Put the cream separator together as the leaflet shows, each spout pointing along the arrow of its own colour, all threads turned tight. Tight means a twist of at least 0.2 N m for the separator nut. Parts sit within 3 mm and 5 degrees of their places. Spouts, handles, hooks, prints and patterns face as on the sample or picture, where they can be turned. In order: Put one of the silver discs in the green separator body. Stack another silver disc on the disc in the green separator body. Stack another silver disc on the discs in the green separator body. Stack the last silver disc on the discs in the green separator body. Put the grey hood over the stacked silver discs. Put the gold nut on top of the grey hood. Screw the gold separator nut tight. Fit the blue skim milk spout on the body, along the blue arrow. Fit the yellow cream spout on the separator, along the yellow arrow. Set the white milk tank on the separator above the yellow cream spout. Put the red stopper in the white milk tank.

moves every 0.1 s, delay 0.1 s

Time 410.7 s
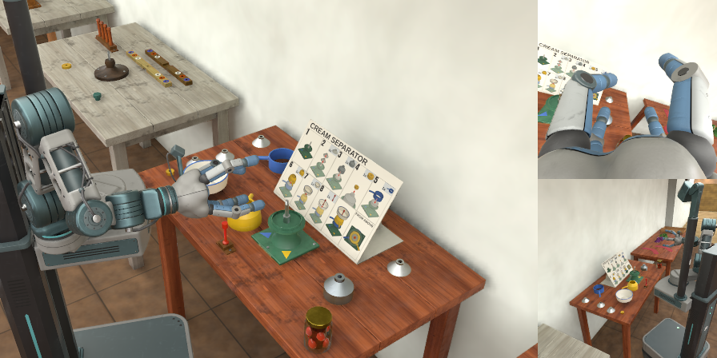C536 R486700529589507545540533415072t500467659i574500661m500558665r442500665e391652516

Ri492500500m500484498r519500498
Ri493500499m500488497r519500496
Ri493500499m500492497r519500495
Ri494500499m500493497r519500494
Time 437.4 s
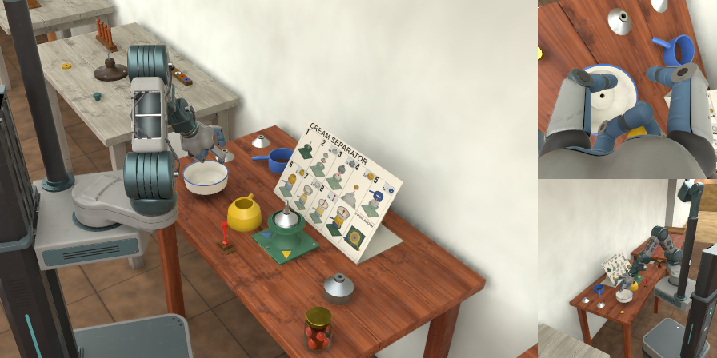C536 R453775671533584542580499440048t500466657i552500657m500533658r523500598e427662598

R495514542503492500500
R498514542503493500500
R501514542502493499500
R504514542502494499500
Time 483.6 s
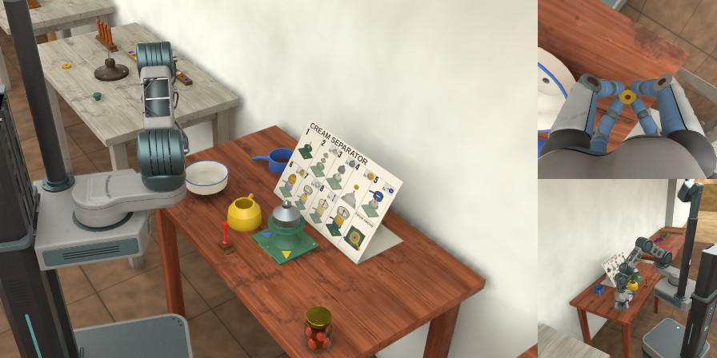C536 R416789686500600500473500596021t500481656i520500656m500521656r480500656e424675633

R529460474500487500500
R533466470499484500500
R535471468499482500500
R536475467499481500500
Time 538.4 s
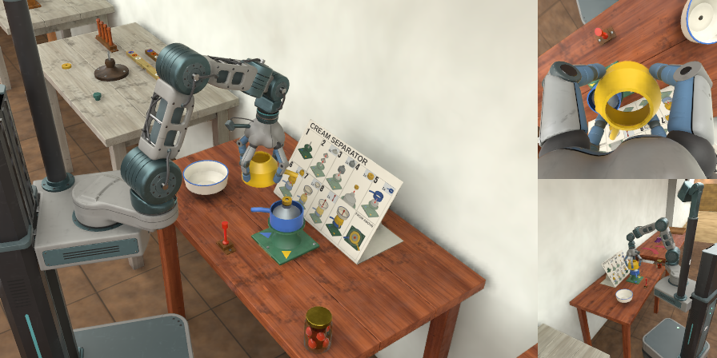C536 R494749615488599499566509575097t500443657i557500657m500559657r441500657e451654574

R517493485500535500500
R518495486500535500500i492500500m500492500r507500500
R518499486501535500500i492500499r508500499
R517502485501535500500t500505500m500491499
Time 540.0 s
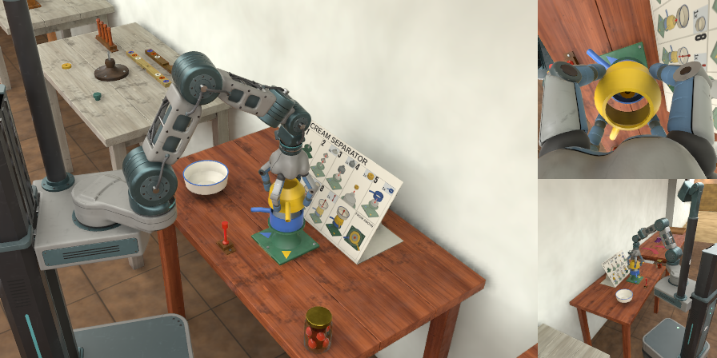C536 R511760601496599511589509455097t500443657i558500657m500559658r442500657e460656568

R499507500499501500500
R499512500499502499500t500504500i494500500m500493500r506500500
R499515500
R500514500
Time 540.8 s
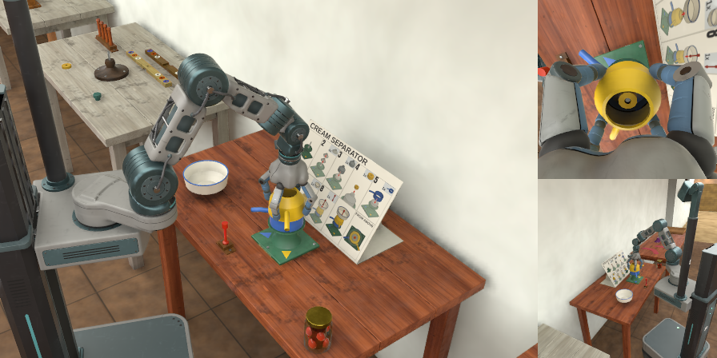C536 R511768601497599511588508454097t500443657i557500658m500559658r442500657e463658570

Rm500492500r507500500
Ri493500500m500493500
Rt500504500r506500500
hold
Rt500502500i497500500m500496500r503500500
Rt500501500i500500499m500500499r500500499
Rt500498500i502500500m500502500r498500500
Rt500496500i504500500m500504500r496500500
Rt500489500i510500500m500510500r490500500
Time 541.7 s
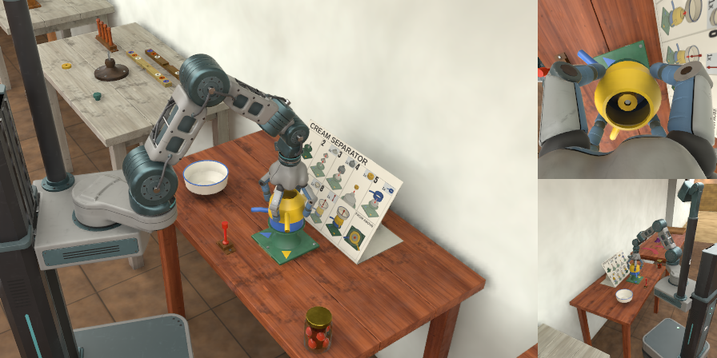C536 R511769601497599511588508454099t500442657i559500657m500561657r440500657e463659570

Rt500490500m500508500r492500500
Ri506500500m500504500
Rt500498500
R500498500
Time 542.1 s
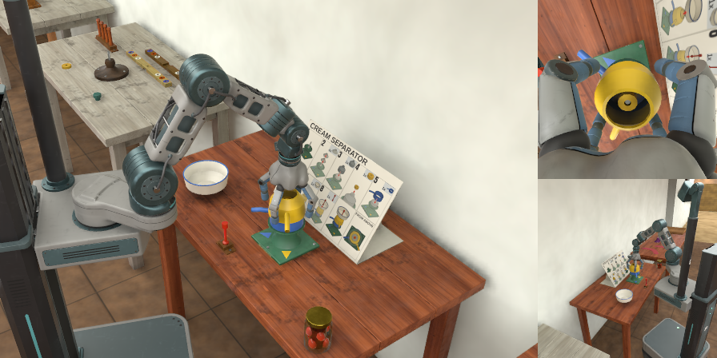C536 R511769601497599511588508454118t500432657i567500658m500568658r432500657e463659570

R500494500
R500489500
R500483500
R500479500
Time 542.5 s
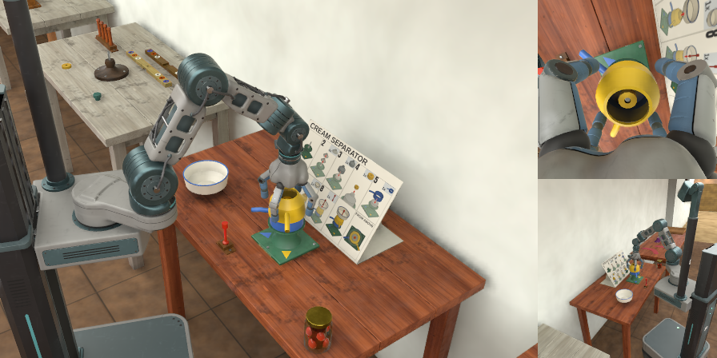C536 R511767601497599511588508454118t500432657i568500658m500568658r432500657e462658570

R500477500
R500473500
R500466500
R500463500
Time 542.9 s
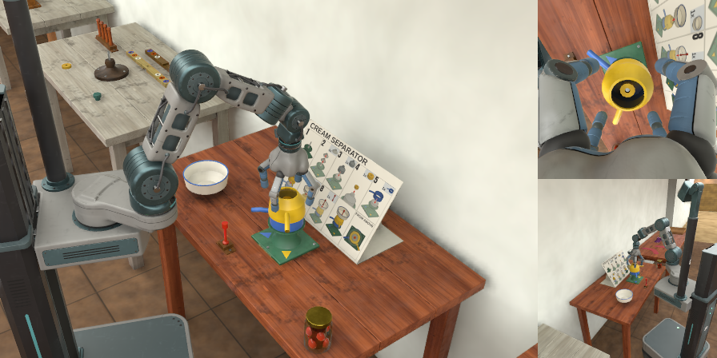C536 R511757601497599511588507454118t500432657i568500658m500568658r432500657e457655568

R500466500e490496493
R500474500
R500483500500500501500
R500491501
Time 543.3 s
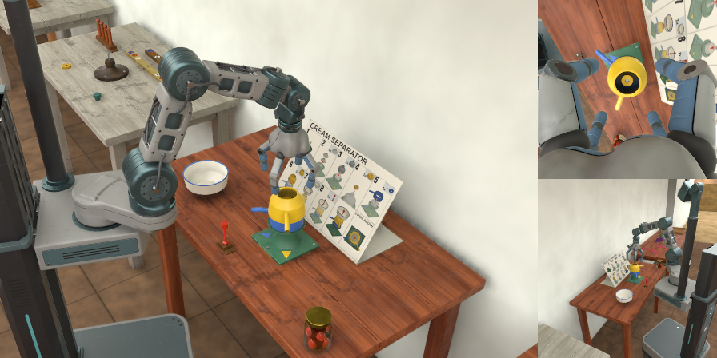C536 R511743601497599511588507454118t500432657i568500658m500568658r432500657e453652565

hold
hold
hold
hold
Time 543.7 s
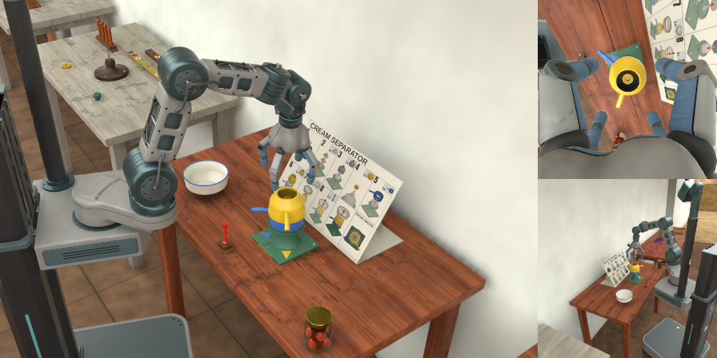C536 R511741601497599511588508454118t500432657i568500658m500568658r432500657e452652565

hold
R499502504500500499500
R498505512500501498500
R495508522501502498500
R491512530502502497500e498502507
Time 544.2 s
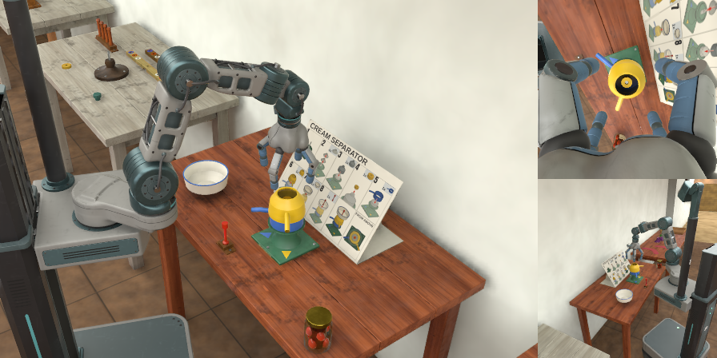C536 R511742605498599511588507453118t500432657i568500658m500568658r432500657e452652566

R487515538502502495500e497504508
R482517542503503494500e495503511
R478518547504503494500e492501514
R472519549505502493500e490502516
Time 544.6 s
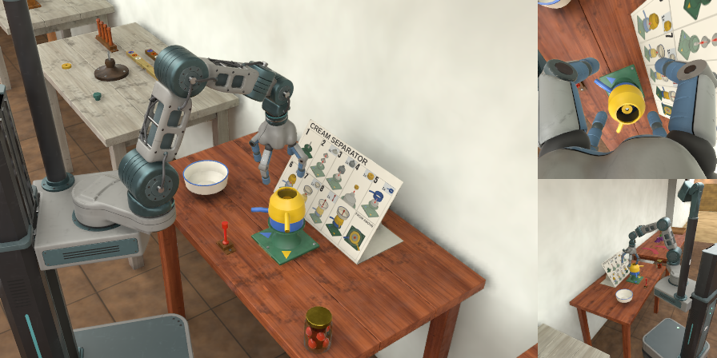C536 R504749621505599514586503450118t500432657i568500658m500568658r432500657e451653570

R466519549505502493500e487502516
R461518548507501492500e485503515
R457517546508500492500e483503514
R453516542509500492500e480503514
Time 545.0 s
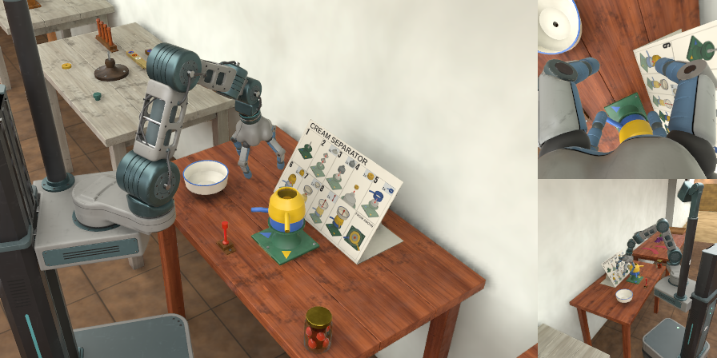C536 R490757642516596522585498448118t500432657i568500658m500568658r432500657e446654577

R451514537510499493500e479504512
R450511533510497494500
R451508527510497495500
R454506523510496496500
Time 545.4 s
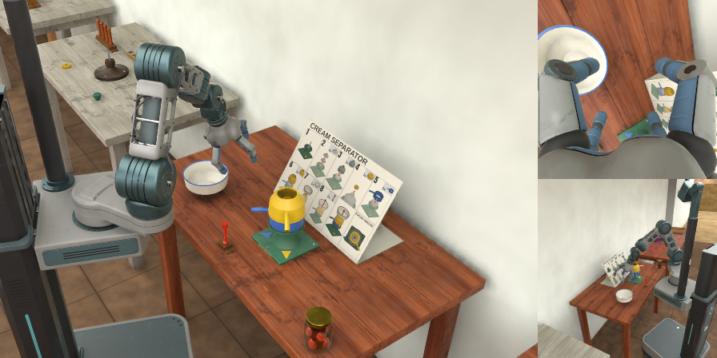C536 R469762657525590535586497449118t500432657i568500658m500568658r432500657e437655583

R459504518509496497500e482502504
R464502513508496497500e482504502
R471501510507497498500e486503501
R479501506504497499500e491502501
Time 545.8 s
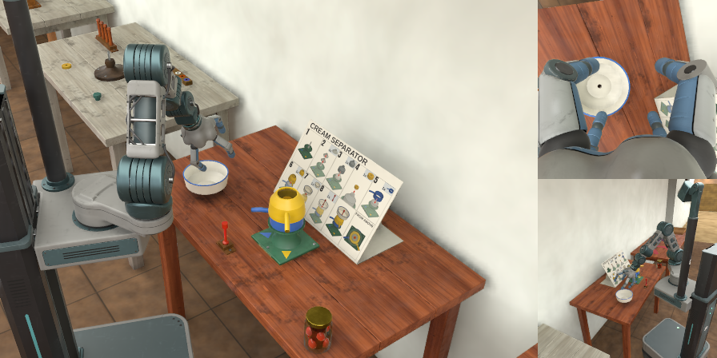C536 R452763665527584548588499453118t500432657i568500658m500568658r432500657e429656585

R488501504502498500500
hold
hold
hold
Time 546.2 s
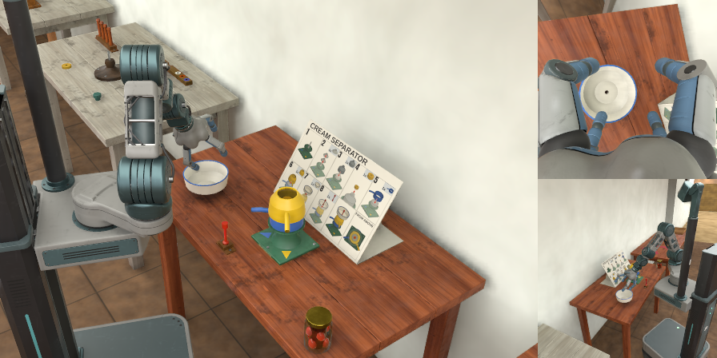C536 R448764666526582551589500455118t500432657i568500658m500568658r432500657e426657585

hold
Rt500487500i488500500m500509500r512500500
Rt500490502i484500500m500504501r516500501
Rt500491502i485500500m500504502r507500504
Rt500491500m500503501r518500498
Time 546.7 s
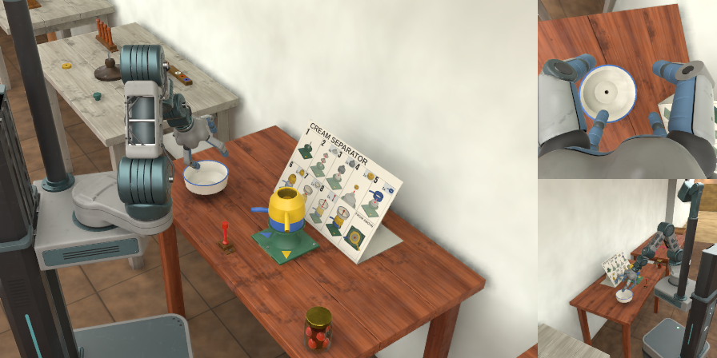C536 R448764666526582551589500455132t500422658i560500658m500573658r440500658e427657585

Rt500488499m500505501r518500498
Rm500506500r519500497
Rm500506500r518500496
Rm500506500r518500495
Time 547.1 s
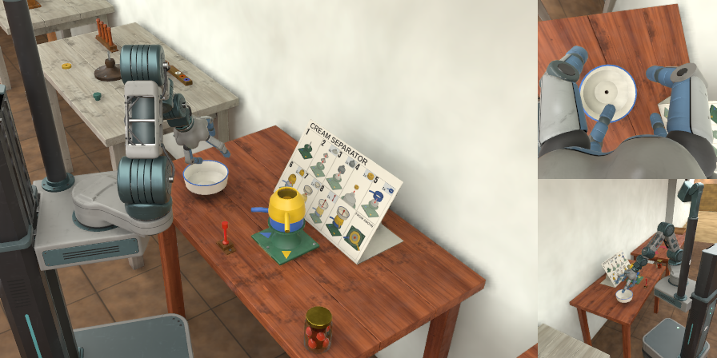C536 R448764666526582551589500455149t500410658i552500658m500578659r459500657e427657585

Rm500506500r517500494
Rm500506499r517500493
Rm500507499r516500492
Rm500507499r515500492
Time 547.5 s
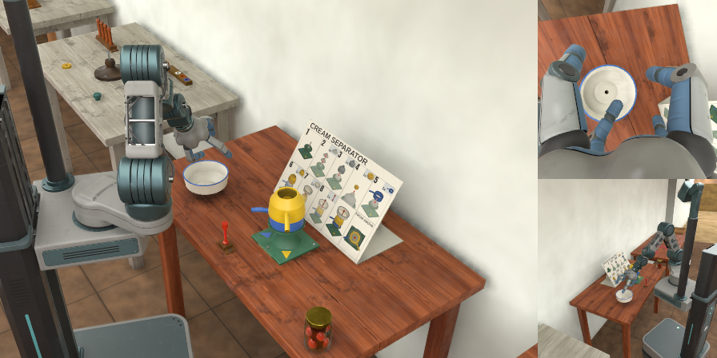C536 R448764666526582551589500455157t500409658i552500658m500585659r478500651e427657585

Rm500505499r515500491
R500504500r513500491
R500510499r512500492
R500520499501500500500r511500493e502506517
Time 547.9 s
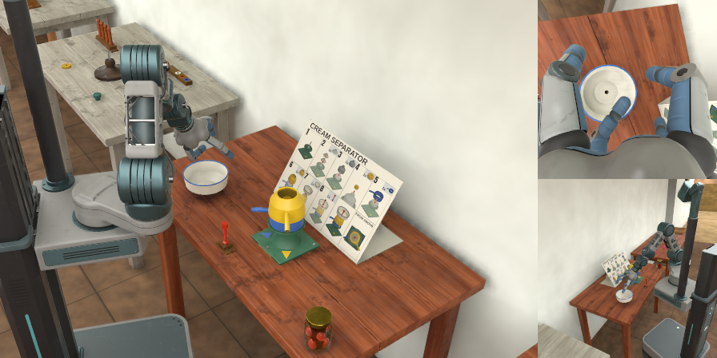C536 R448764666526582551589500455161t500409658i552500658m500591658r496500641e427657585

R500528500r510500493
R500532501r510500493
R500531500r510500493
R500527499r509500493
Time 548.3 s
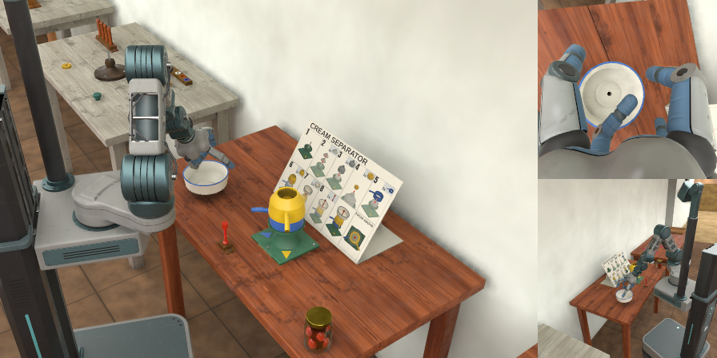C536 R448775666526582551589500455161t500409658i552500658m500591658r508500633e427661594

R500523500r507500494
R500518500
R500514499
R500510500
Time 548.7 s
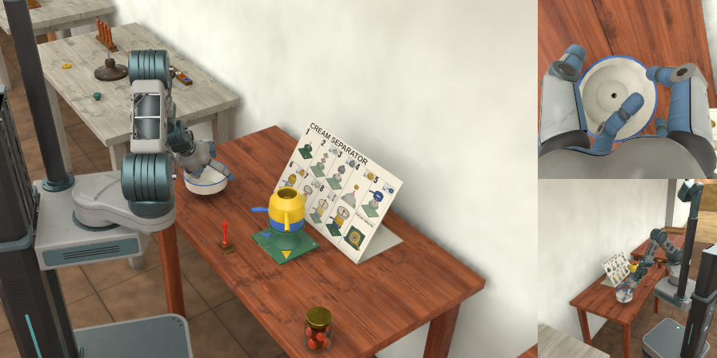C536 R448785666526582551589500455161t500409658i552500658m500591658r517500626e427667601

R500507500
hold
hold
hold
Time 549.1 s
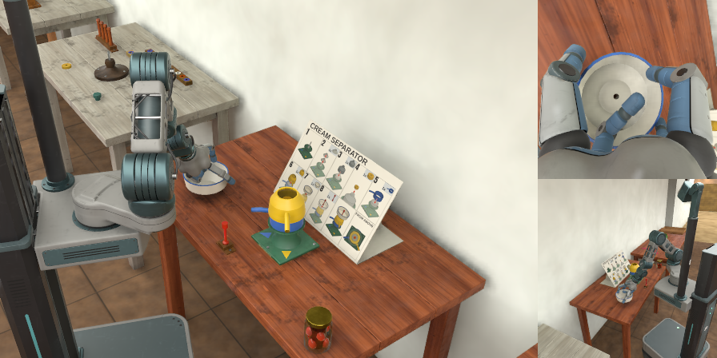C536 R448788666526582552589500455161t500409658i552500658m500591658r518500625e427670604

Rt500508500m500498500
hold
Rt500509500
Rt500511500m500497500
Rt500512500m500497500
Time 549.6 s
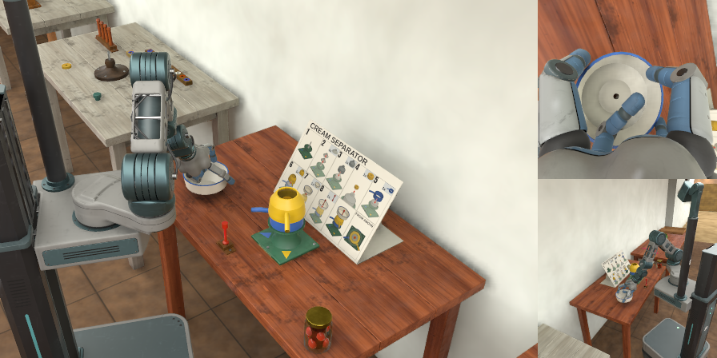C536 R448788666526582552589500455153t500417658i552500658m500589658r518500625e427670603

Rt500512499m500496500
Rt500512498m500496500
R500500500t500511497
R500500500t500511498m500493501
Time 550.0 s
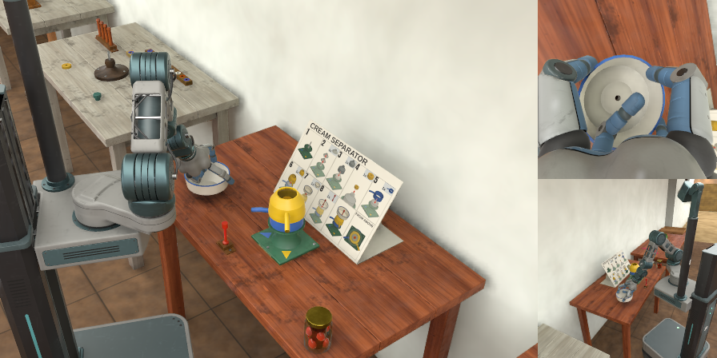C536 R448788666526582552589500455140t500430657i552500658m500588657r518500625e427670603

Rt500507500m500491502
Rt500503502
Rt500500504
Rt500499505
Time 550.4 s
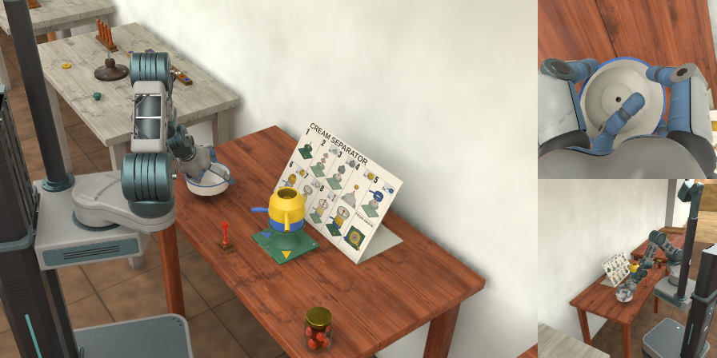C536 R448788666526582552589500455139t500432656i552500658m500590656r518500625e427670604

hold
Rt500503499m500487503
Rt500503496m500485503
hold
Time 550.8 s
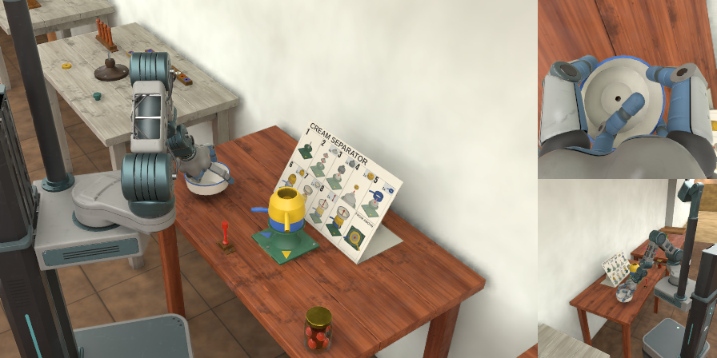C536 R448788666526582552589500455141t500428660i552500658m500587656r518500625e427669603

Rt500505498m500487503
Rt500506500m500491502
hold
hold
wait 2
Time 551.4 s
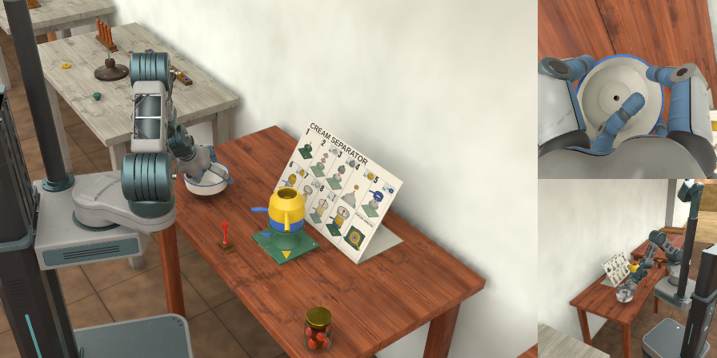C536 R448788666526582552589500455139t500427656i552500658m500584657r518500625e427670604

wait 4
R500499499
hold
R500499500
hold
R500498500
R500494499
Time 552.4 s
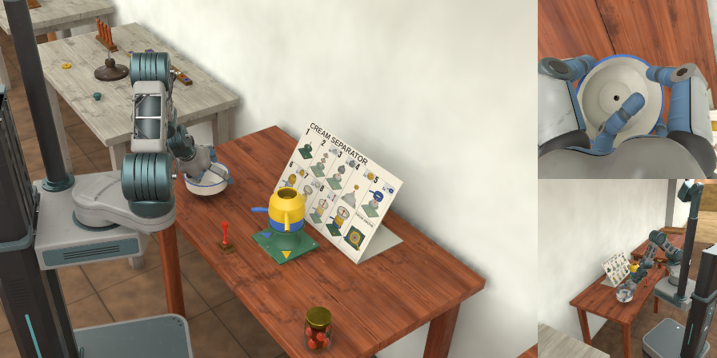C536 R448788666526582552589500455139t500427656i552500658m500584657r518500625e427670604

R501488499
R503478496500501500500
R508469492
R515462484500503500500
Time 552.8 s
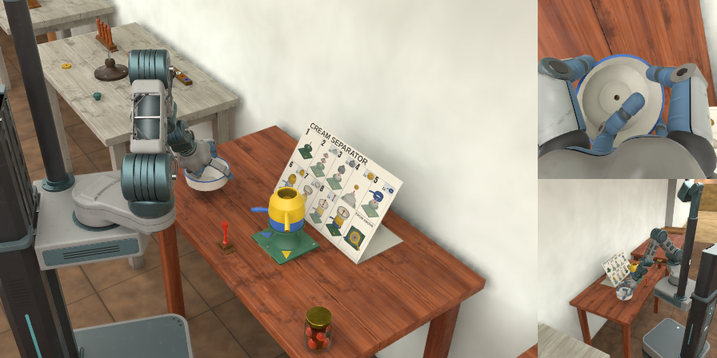C536 R449782665526582551589500454139t500427656i552500658m500584657r518500625e427666600

R522459478500506500500
R526460473500509500500
R528463470499512500500
R530466469499513500500
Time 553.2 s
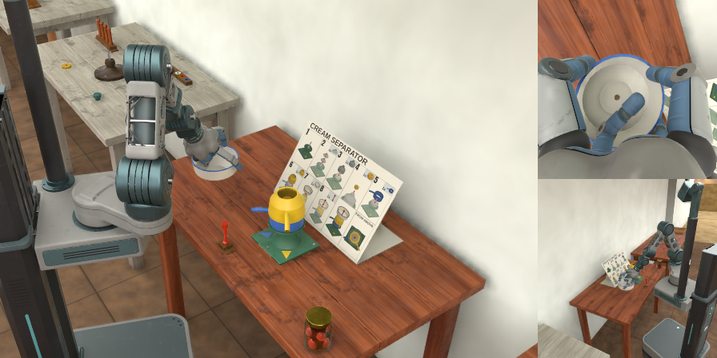C536 R459765655531581549584501446139t500427656i552500658m500584657r518500625e429656583

R531467468500513500500
R533469467500514500500
R534471466500514500500
R534473466500513499500
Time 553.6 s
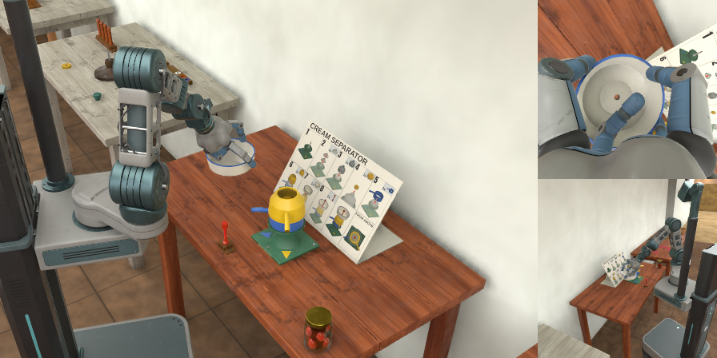C536 R472752641540582542572501430139t500427656i552500658m500584657r518500625e429650567

R534475465499513499500
R535477465499513500500
R536479465500513500500
R536480464500513500500
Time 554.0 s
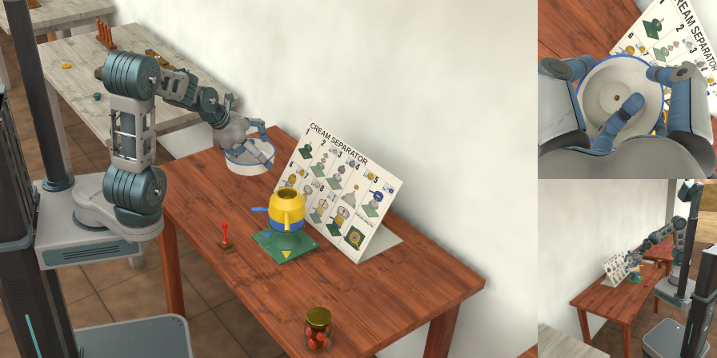C536 R488742627547582533557500418139t500427656i552500658m500584657r518500625e427648555

R536483463500513500500
R536488463500511500500
R534493465500509499500
R528501471500505499500
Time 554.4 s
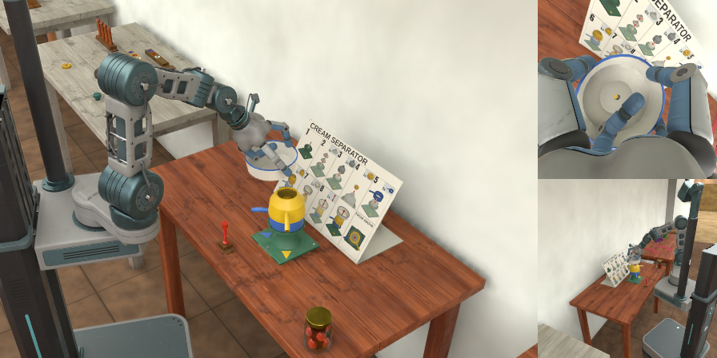C536 R504736611552582525543501410139t500427656i552500658m500584657r518500625e426648550

R521508479499503500500
R512511488
R505510495
R500506498
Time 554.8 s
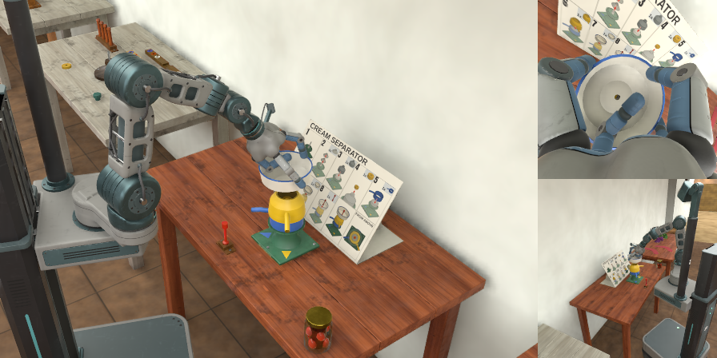C536 R511739603553582523539500408139t500427656i552500658m500584657r518500625e428649550

hold
hold
R500499501
hold
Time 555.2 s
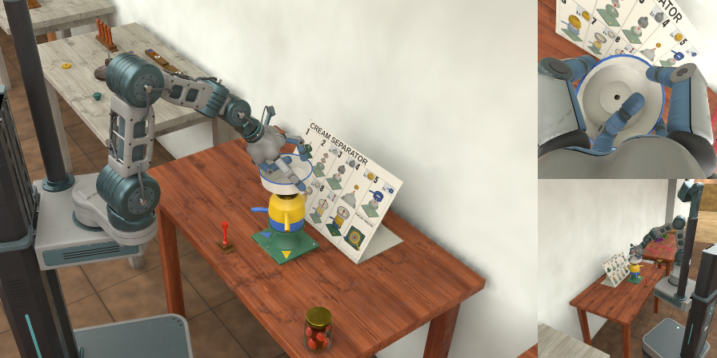C536 R511741603553582522539500408139t500427656i552500658m500584657r518500625e429649551

R502501500500500501500
R503504500500500502500
R503507500
R501508501500500501500
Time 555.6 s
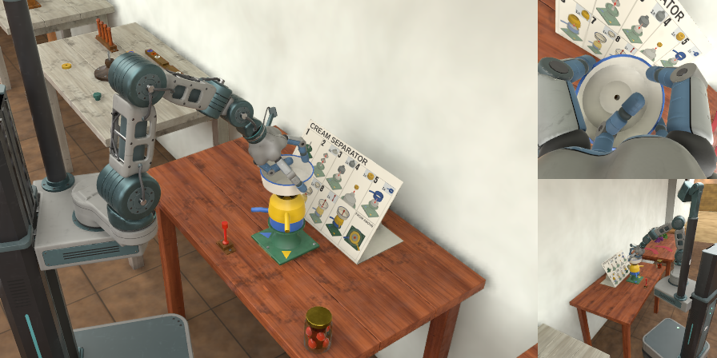C536 R513742603552583522539501408139t500427656i552500658m500584657r518500625e430649551

R500508500
R500507499
R500505499
R500504500
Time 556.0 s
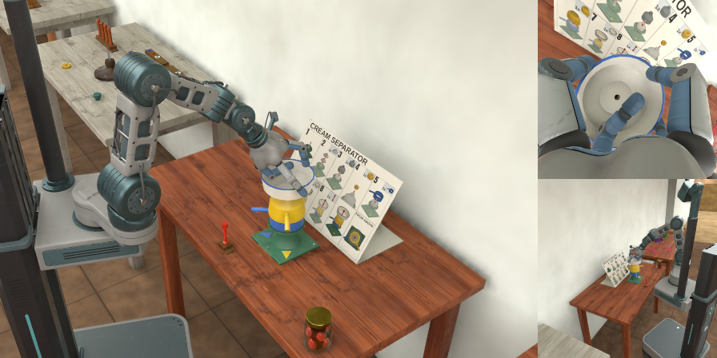C536 R513746603551583522539501408139t500427656i552500658m500584657r518500625e432650553

hold
hold
hold
hold
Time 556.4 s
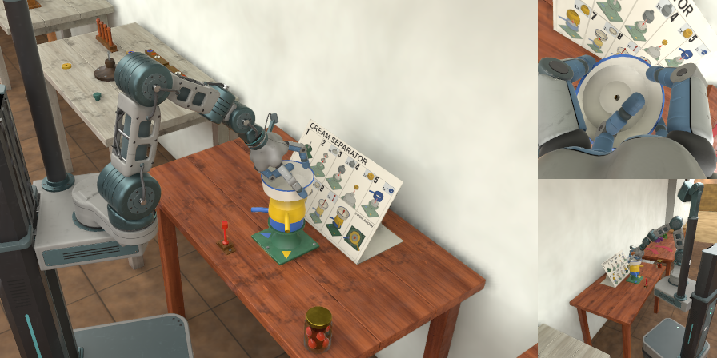C536 R513747603551583522539501408139t500427656i552500658m500584657r518500625e433650553

hold
R499500500
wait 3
Rt500490502i519500500m500498503
Rt500493503m500493504
Rt500494503i518500500
R500501500t500489499i509500499m500495503
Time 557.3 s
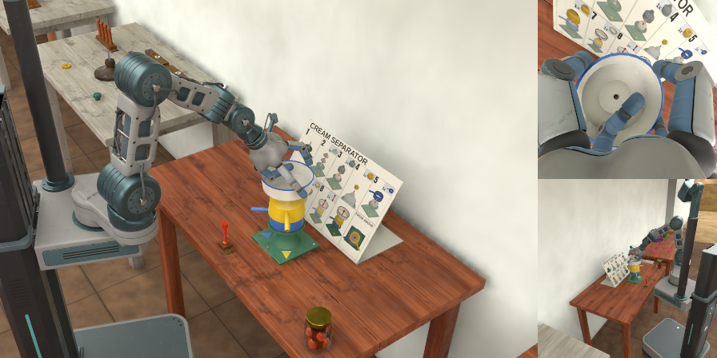C536 R513746603551583522539501408144t500419658i566500658m500583659r518500625e433650553

Rt500485497m500499502
Rt500483495m500503500
Rt500488496m500509498
Rm500516494
